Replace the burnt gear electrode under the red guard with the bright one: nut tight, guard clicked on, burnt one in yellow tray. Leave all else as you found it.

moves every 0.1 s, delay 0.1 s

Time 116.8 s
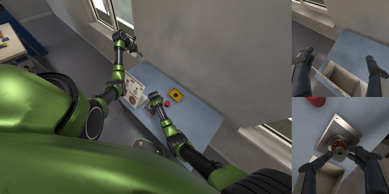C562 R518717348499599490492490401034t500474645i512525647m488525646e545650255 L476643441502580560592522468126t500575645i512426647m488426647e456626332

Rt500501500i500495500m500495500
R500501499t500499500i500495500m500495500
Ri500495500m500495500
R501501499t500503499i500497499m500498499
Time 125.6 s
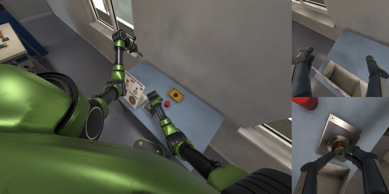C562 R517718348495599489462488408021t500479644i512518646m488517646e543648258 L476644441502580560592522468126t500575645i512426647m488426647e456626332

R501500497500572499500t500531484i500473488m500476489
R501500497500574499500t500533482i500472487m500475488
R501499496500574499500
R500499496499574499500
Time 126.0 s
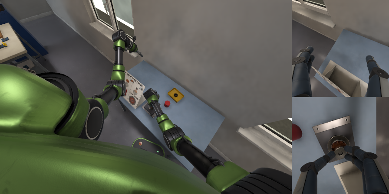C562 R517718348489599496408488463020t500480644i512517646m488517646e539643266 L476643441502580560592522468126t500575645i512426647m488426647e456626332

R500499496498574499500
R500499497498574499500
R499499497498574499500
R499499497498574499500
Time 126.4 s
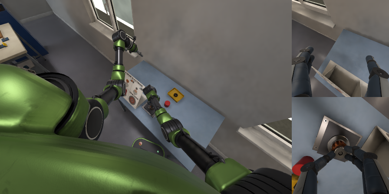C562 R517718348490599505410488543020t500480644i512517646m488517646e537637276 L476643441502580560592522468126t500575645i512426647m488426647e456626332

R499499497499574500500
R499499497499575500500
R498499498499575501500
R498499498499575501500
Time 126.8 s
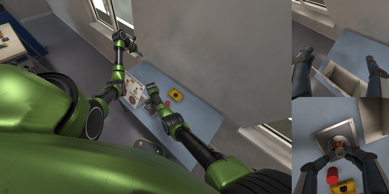C562 R518718348496599510461489591020t500480644i512517646m488517646e538634280 L476643441502580560592522468126t500575645i512426647m488426647e456626332

R498499499499572501500
R499499499499564501500
R499499499499554501500
R499499499499545501500
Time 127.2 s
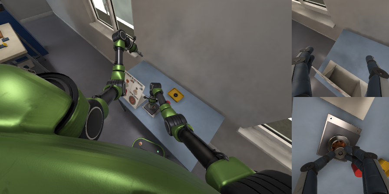C562 R517718348506599509545489589020t500480644i512517646m488517646e543637277 L476643441502580560592522468126t500575645i512426647m488426647e456626333

R499499498500540501500t500529486i500475489m500477490
R500499498500538501500t500524489i500479491m500481492
R500499498500538501500t500526488i500477490m500480491
R500499498500538501500t500529486i500474489m500477490
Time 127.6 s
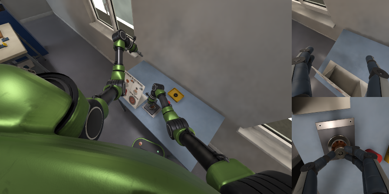C562 R517718348509599506580490560021t500480644i512518646m488517646e545641272 L476643441502580560592522468126t500575645i512426647m488426647e456626332

R500499498500538500500t500532483i500472487m500474488
R500499497500538500500
R500499496500536500500
R501500495500526501500m500472487
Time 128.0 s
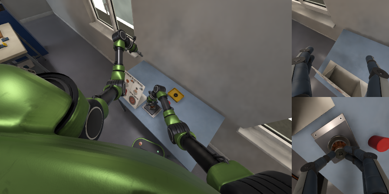C562 R517718348510599502597490522020t500480644i512516646m488519646e547644267 L476644441502580560592522468126t500575645i512426647m488426647e456626332

R501500494500515501500
R501500494500507500500
hold
hold
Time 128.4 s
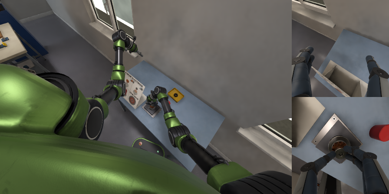C562 R517718348509600500599491506020t500480644i512516646m488519646e547645265 L476643441502580560592522468126t500575645i512426647m488426647e456626332

hold
R501500494500508500500
R501500495500514500500
R500500495500520500500
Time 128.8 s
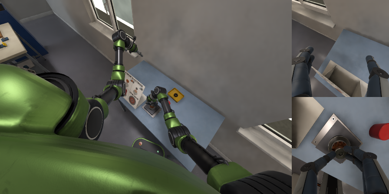C562 R517718348510600500600490502020t500480644i512516646m488519646e547645264 L476644441502580560592522468126t500575645i512426647m488426647e456626331

R500500495499521500500
R500500494499516500500t500530485m500471486
hold
hold
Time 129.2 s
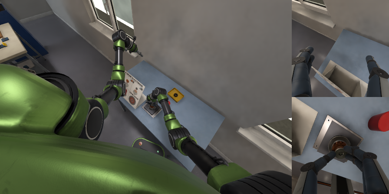C562 R517718348509600498598491483020t500480644i512516646m488519646e547647262 L476644441502580560592522468126t500575645i512426647m488426647e456627332

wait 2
R500499496t500524490i500480492m500477490
R501499497t500508498i500493498m500492498
R501498497t500499500i500501500m500501500
R501497497500502499500t500498500i500502500m500502500
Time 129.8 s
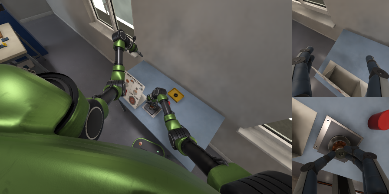C562 R517718348509600498598491482022t500479644i512517646m488520647e548647262 L476643441502580560592522468126t500575645i512426647m488426647e456627332

R501492496t500497500i500503500m500503500
R502486497501501499500t500497500i500503500m500504500
R512479498506499500500t500486501i500516500m500513500
R524477499511497501500t500479501i500523500m500520500
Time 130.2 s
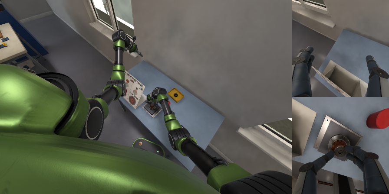C562 R517716348510599498597490480028t500476644i512520647m488522647e548647262 L476643441502580560592522468126t500575645i512426647m488426647e456626332

R537484498517494501500t500479501i500523500m500521500
R545494498521493501500t500487500
R549505498523492501500
R551512498524493500500t500498500
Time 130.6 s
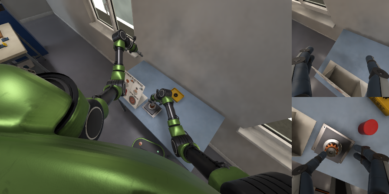C562 R528711348508598517599495485073t500454646i512544647m488544647e554653248 L476643441502580560592522468126t500575645i512426647m488426647e456626332

R551517498524493500500
R551520498525493500500
R551521498525493501500i500501500
R549521498524493501500
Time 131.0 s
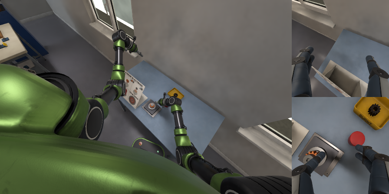C562 R544716349505590543600499492075t500453646i512545647m488546647e558656236 L476643441502580560592522468126t500575645i512426647m488426647e456626333

R540517498519494500500
R529512498514496500500
R517507499509498500500
R510504499505499500500
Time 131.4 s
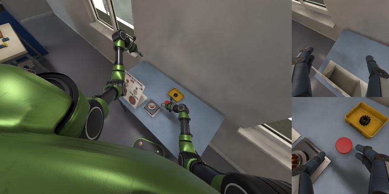C562 R557722350501580560600501498076t500453646i512546647m488546647e559656232 L475643441502580560592522468126t500575645i512426647m488426647e456626333

hold
hold
hold
hold
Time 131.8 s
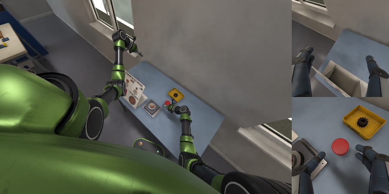C562 R558722350500578563600501499076t500453646i512546647m488546647e559656232 L476643441502580560592522468126t500575645i512426647m488426647e456626333

R500503501t500505500i500495500m500496500
R500509504
R501516507m500496500
R501521510t500507499i500495499m500495499
R501524512t500501500i500499500m500499500
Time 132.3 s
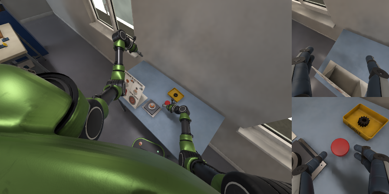C562 R558727352500578563600501499066t500458645i512541647m488542647e560656236 L476643441502580560592522468126t500575645i512426647m488426647e456626333

R501525513
R501522511m500501500
R501518508
Rt500499500
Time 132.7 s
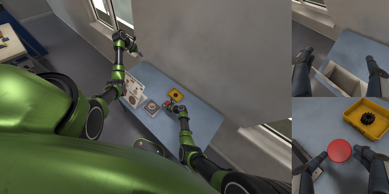C562 R559734356500578563600501499065t500459646i512541647m488541647e561654243 L476643441502580560592522468126t500575645i512426647m488426647e456626332

R501505501
hold
hold
hold
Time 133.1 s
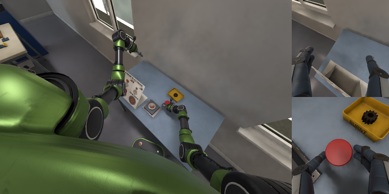C562 R559736357500578563600501499066t500458646i512541647m488541647e561654245 L476643441502580560592522468126t500575645i512426647m488426647e456626333

Rt500504500i500496500m500496500
Rt500505500i500495500m500495500
Rt500505500i500495500m500495500
Rt500505500i500495500m500495500
Rt500505500i500495500m500495500
Rt500505500i500495500m500495500
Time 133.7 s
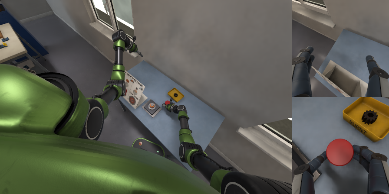C562 R559736356500578563600501499056t500463646i512536647m488536647e562654245 L476643441502580560592522468126t500575645i512426647m488426647e456626333

Ri500497500m500498500
Rt500512497i500491498m500492498
Rt500520495i500485497m500485497
Rt500522493i500482496m500483496
R500498499t500522494i500481496m500481496
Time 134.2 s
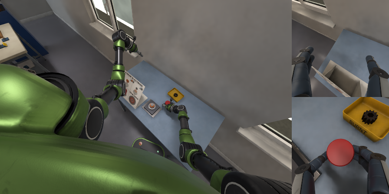C562 R559736356500578563600501499051t500466645i512534647m488534646e562654245 L476643441502580560592522468126t500575645i512426647m488426647e456626333

R500494499
R499487499
R495476498500498500500
R488466496500497500500
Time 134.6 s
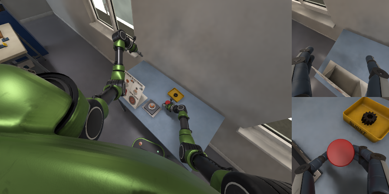C562 R558733356500578563600501499050t500467645i512534647m488534646e561654243 L476643441502580560592522468126t500575645i512426647m488426647e456626332

R476459493500494500500
R465457490500492500500
R457457489501490500500
R453458488501490500500
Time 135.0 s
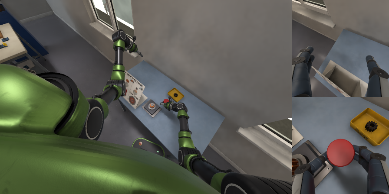C562 R549720354495578563600500507050t500467645i512534647m488534646e559655237 L476643441502580560592522468126t500575645i512426647m488426647e456626333

R452458488501489500500
R451460487500489500500
R448468487500488500500
R447480486500488500500
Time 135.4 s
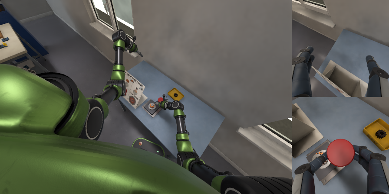C562 R535708351489578562599500517050t500467645i512534647m488534646e557656233 L476643441502580560592522468126t500575645i512426647m488426647e456626333

R452499487500489500500
R462515490500491501500
R476522493
R488520496
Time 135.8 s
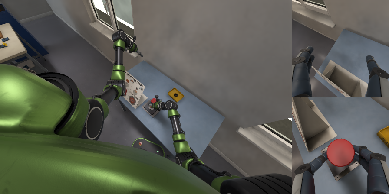C562 R520708348482578560596500528050t500467645i512534647m488534646e556656233 L476643441502580560592522468126t500575645i512426647m488426647e456626333

R496513497
R500506498
hold
hold
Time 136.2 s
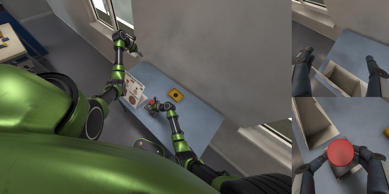C562 R517712347481578560595501530050t500467645i512534647m488534646e555656234 L476643441502580560592522468126t500575645i512426647m488426647e456626333

hold
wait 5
R500502499500500499500
R499505499499500498500
R499508499
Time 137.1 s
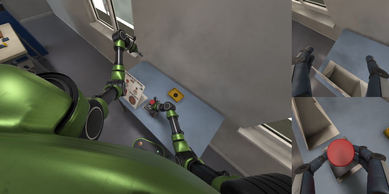C562 R517713347481578560595500530050t500467645i512534647m488534646e555656234 L476643441502580560592522468126t500575645i512426647m488426647e456626333

R499509499
R500511499
R500512499
R500513499
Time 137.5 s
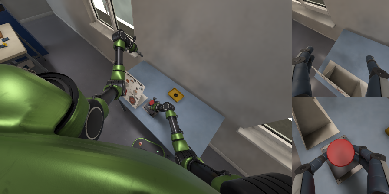C562 R517716347482579559595499530050t500467645i512534647m488534646e555656235 L476643441502580560592522468126t500575645i512426647m488426647e456626333

R500512498
R500508498
hold
hold
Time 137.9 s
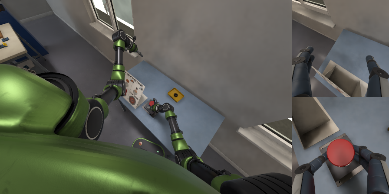C562 R517720347482579559595499530050t500467645i512534647m488534646e555656236 L476643441502580560592522468126t500575645i512426647m488426647e456626333

hold
hold
hold
R500500500
hold
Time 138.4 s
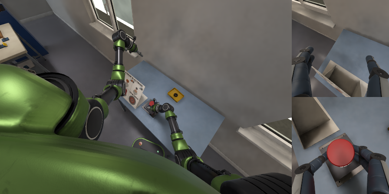C562 R517720347482579559595499530050t500467645i512534647m488534646e555656236 L476643441502580560592522468126t500575645i512426647m488426647e456626333

hold
R500499499
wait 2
R500501499
R500504499
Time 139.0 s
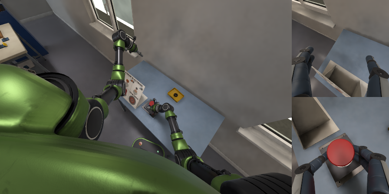C562 R517720348482579559595499530050t500467645i512534647m488535646e555656236 L476643441502580560592522468126t500575645i512426647m488426647e456626333

R500507499
R500508499
R500508499
R500508499
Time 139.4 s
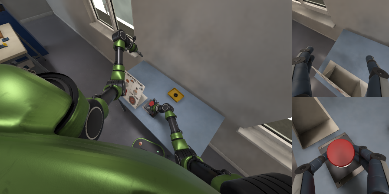C562 R517722348482578560595499530050t500467645i512534647m488535646e555656237 L476643442502580560592522468126t500575645i512426647m488426647e456626333

R500508499
hold
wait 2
R500504499
R500501499
